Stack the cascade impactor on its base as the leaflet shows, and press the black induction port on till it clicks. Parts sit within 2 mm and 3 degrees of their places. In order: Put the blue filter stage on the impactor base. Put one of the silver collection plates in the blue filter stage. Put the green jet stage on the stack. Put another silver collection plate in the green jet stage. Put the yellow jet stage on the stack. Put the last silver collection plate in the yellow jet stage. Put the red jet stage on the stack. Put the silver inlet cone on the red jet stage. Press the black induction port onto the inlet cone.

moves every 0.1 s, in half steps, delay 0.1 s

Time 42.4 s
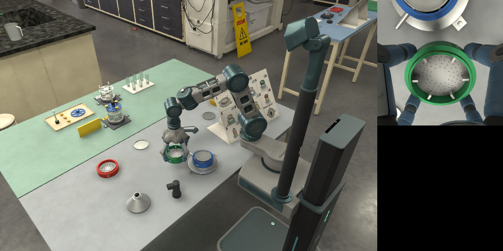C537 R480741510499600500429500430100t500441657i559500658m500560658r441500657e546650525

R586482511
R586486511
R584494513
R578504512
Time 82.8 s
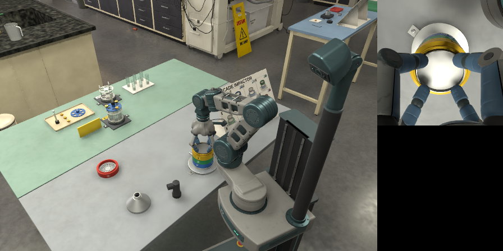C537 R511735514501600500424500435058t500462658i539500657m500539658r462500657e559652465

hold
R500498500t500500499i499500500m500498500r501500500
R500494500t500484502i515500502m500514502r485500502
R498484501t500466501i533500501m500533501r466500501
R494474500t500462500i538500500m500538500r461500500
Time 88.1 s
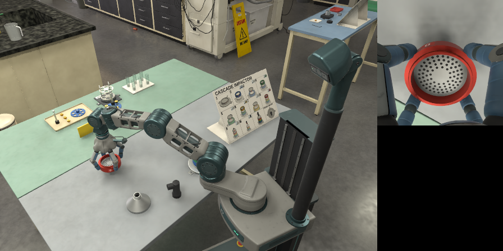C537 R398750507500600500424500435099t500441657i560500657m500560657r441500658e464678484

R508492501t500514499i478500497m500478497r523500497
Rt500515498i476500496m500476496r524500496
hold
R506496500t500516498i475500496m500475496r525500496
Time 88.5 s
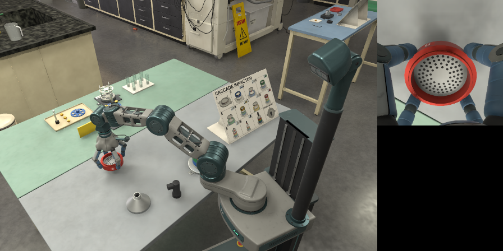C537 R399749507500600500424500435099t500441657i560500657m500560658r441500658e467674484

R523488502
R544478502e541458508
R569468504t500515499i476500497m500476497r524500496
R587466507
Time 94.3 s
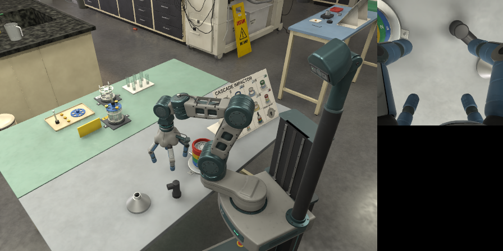C537 R471723481501600500402501480115t500433657i567500658m500567658r433500658e540649461

R422514435498530501500
R423516437498528501500
R424522438500528503500
R426530440500526503500
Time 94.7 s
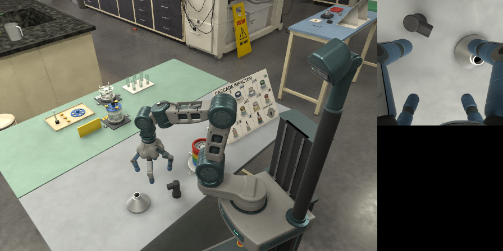C537 R454727467501600500400501502115t500433657i567500658m500567658r433500658e525646458

R431540443500524503500
R442552453500520503500
R455556465500516503500
R475550482498512501500
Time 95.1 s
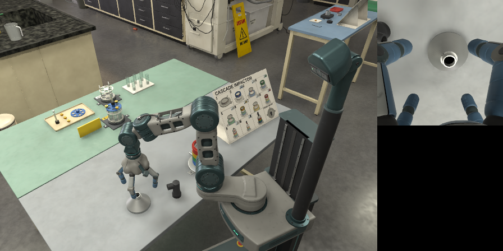C537 R440736455501600500402501519115t500433657i567500658m500567658r433500658e509646453

R491538492498508501500
R499520498
R501506502
hold
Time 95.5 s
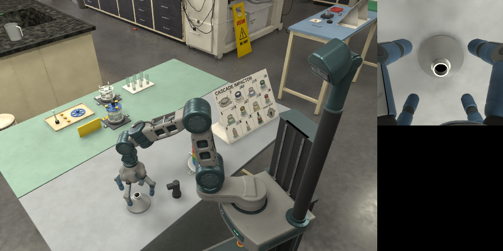C537 R438743453501600500403501524115t500433657i567500658m500567658r433500658e503647452

hold
hold
hold
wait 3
R498510501t500513500i488500500m500489500r511500500
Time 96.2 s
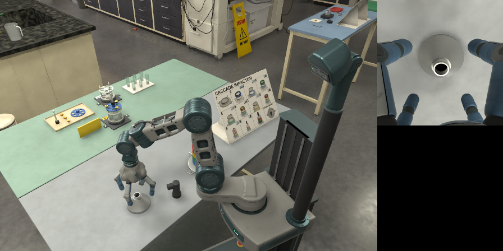C537 R438743454500600500403500524115t500433657i567500658m500567658r433500658e503647452

R498522501
R498528501t500512500i488500500m500489500r511500500
R498526501t500512500i488500500m500488500r511500500
R500522500t500512500i488500500m500488500r512500500
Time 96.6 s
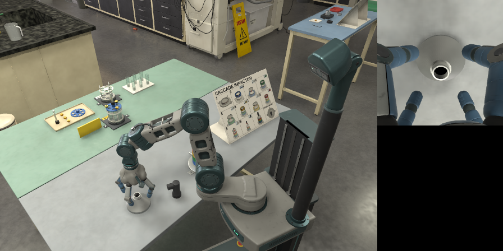C537 R438747454500600499403501524091t500446657i556500658m500556658r444500658e501647452

R500516500t500512500i488500500m500488500r512500500
R500510500t500512500i488500500m500487500r513500500
R500506500t500512500i487500500m500487500r513500500
Rt500512500i487500500m500487500r513500500
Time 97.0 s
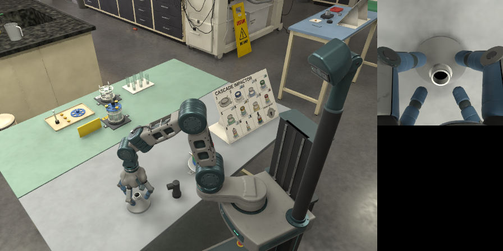C537 R438750454500600500403500524062t500461657i542500658m500542658r458500658e499647452

Rt500512500i487500500m500487500r513500500
Rt500512500i487500500m500487500r514500500
Rt500512500i487500500m500487500r514500500
Rt500503499i495500498m500494498r506500498
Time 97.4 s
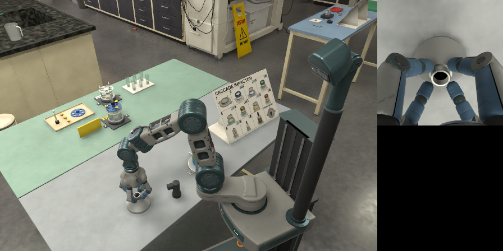C537 R438751454500600500403500524032t500476658i527500658m500527658r473500658e499648452

Rt500511493i481500490m500481490r518500490
Rt500522486i466500478m500466477r532500478
Rt500529481i458500469m500458469r540500470
Rt500525485i462500473m500462473r536500475
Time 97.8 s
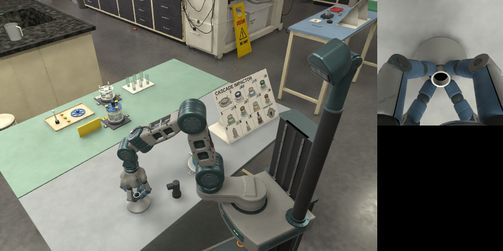C537 R438751454500600499403500524025t500479656i523500656m500523657r479500656e499648452

Rt500519490i469500481m500469481r528500483
R500496500t500518491i471500482m500470482r526500484
R500492500
R500484500
R503472500
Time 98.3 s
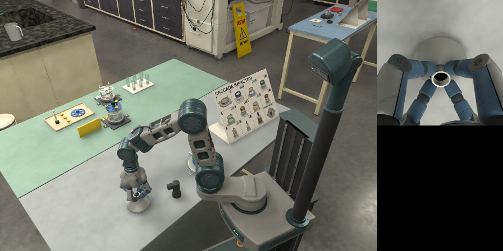C537 R437750454500600500403500524025t500479655i523500656m500523657r479500656e499647452

R504456502500504500500
R505444503500508500500t500520490i468500480m500468480r528500483
R508446506500508500500t500522487i465500476m500464476r532500479
R509458508500508500500t500525485i461500472m500461472r536500475
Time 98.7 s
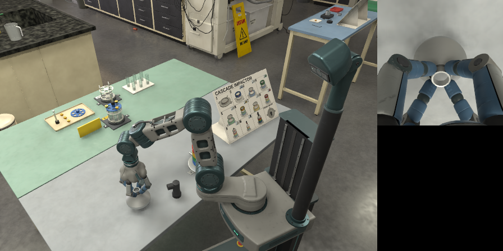C537 R438742454500600500404500527025t500479656i523500656m500523657r479500656e504646452

R505476506t500526484i460500470m501459470r537500473
hold
hold
hold
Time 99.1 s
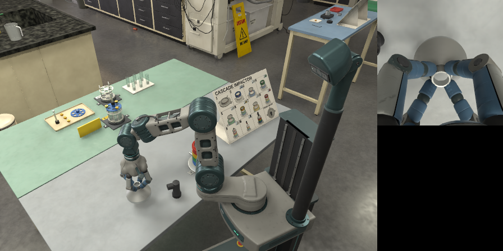C537 R439736456500600499405500530024t500480655i522500656m500523657r479500656e507646452

R509478508500504500500e515498508
R523456518500510500500
R540440532500516500500
R553436544500522500500
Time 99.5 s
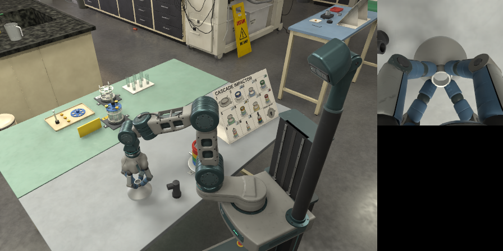C537 R442732457500600500406500534024t500480655i522500656m500523657r479500656e511646453

R566442557500524500500
R576452562500526497500
R581462565500528497500
R582470567502528499500
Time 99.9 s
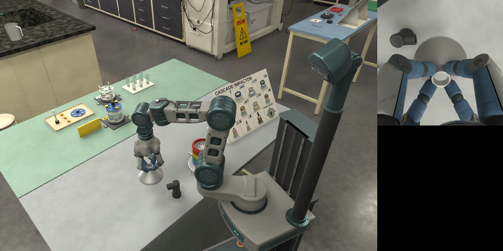C537 R455719469500600500413500549024t500480655i522500656m500523657r479500656e525646454

R585476570500530500500i460500470m501459469r537500474
R585478570499530498500
R583480571500528497500
R583480571500528497500
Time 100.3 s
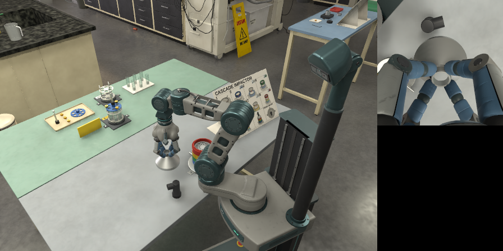C537 R473714483499600499426500567024t500480655i522500656m500523657r479500656e538650451

R585480570500528497500
R585482570499528498500
R585484570500526500500
R584488568500522500500t500525485m501459469
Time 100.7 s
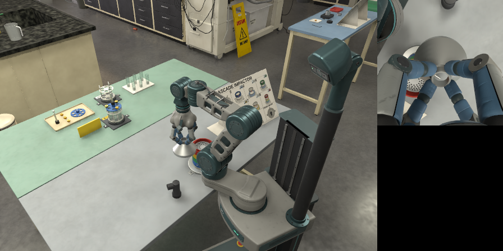C537 R491710499500600500441500581024t500480655i522500656m500523657r479500656e543653449

R576498562500518500500m501459469
R564506554500516500500m501459469
R544516536500510500500m501459469
R525520521500506500500m501459469
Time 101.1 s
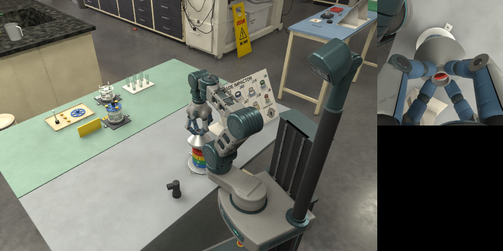C537 R507709512500600500453500588024t500480655i522500656m500523657r479500656e543654450

R511512509500504500500m501459469
Rm502459469
R500500500m502459469
Rm502459469
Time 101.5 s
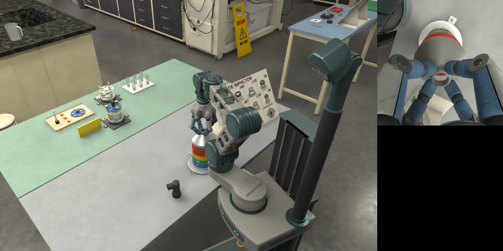C537 R511712515500600500456500590024t500480655i522500656m500523657r479500656e542654450

R500500497m502459469r536499475
R502514499501500502500m502458469
R503526497503500503500m502458468
R503526497503500503500m502458468
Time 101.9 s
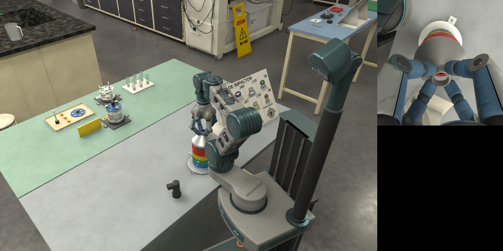C537 R511714514500600500456500590024t500480655i522500656m500523657r479500656e542654450

R502518499i459499470m502458468
R500512500m502458468
R500508500m502458468
R500504500m502458468r536499475
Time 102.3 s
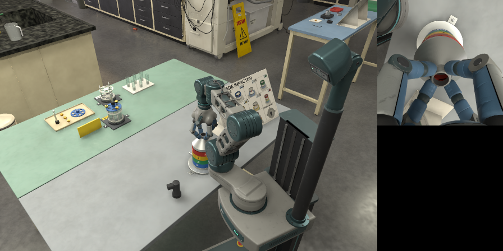C537 R511718514498600501456498590024t500480655i522500656m500523657r479500656e543655448

R500502500m502458468r536499475
Rm502458468r536499475
Rm502458468r536499475
Ri459499469m502458468r536499475
Ri459499469m502458468r536499475
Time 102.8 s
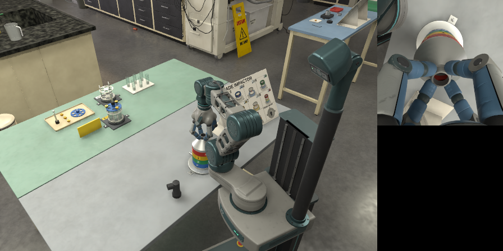C537 R511719514498600501456498590024t500480655i522500656m500523657r479500656e543655448

R500502500t500519490i467499479m502466478r528499483
R500500500t500507497i488500494m501488494r510500495
R500496500t500499500i501500500m500501500r499500500
R500484500t500497500i503500500m500503500r497500500
R497472497t500495500i505500500m500505500r495500500
R487464485500508500500t500481501i518500500m500518500r481500501e480500488
R473468471499514498500t500470501i529500500m500528500r470500501e463498481
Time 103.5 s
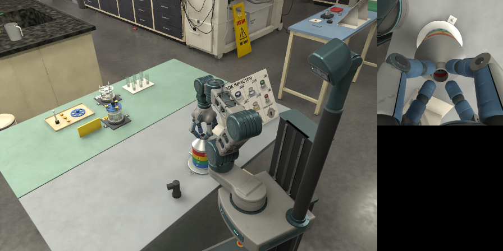C537 R511716514498600501456498590030t500476656i525500656m500526657r476500656e542655448

R459486458499520498500t500470501i529500501m500529500r470500501e486500483
R453506451499526498500m500520500r479500500e529502497
R452518446496528498500i510500500e539500503
R451524445497530497500e518498500
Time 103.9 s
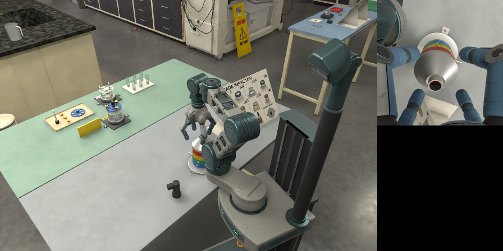C537 R503712506499600501470499595091t500445657i554500658m500554657r446500657e542656445

R450524448500532497500e500496487
R454524445502532499500e490496479
R459522443500534500500e492500475
R467526442500534500500e495502473
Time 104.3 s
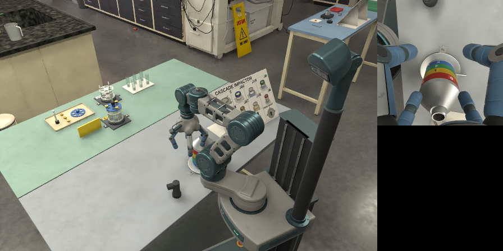C537 R493717494501600500493500600097t500442657i558500657m500558657r442500657e543655443

R472532442501532502500e497502469
R475536440501532502500e501502467
R477538441500532503500e501502473
R476540444500530503500
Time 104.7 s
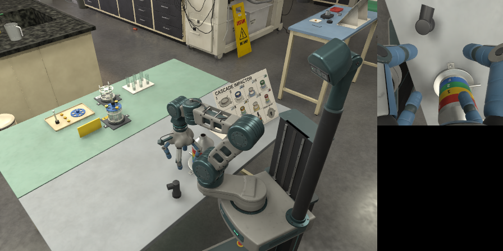C537 R486724481502600501519499598097t500442657i558500657m500558657r442500657e543655437

R476542447500528503500
R476544450498524501500
R482538463498518501500
R488528476498510501500e479490476
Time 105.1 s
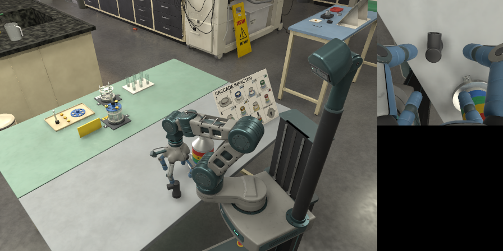C537 R481734469501600500539499592097t500442657i558500657m500558657r442500657e542653434

R495516488e482492473
hold
R500500503501500502500
hold
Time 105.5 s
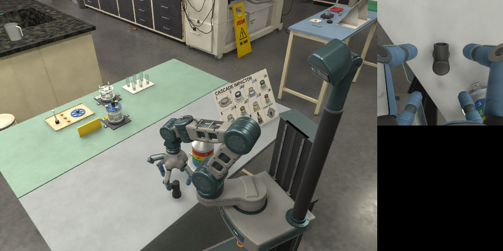C537 R479738466501600500543500590097t500442657i558500657m500558657r442500657e538652431

hold
R497524500t500506500i494500500m500494500r506500500e465484474
R497548500t500512500i488500500m500488500r512500500e439472465
R499562496t500512500i488500500m500488500r512500500e436474480
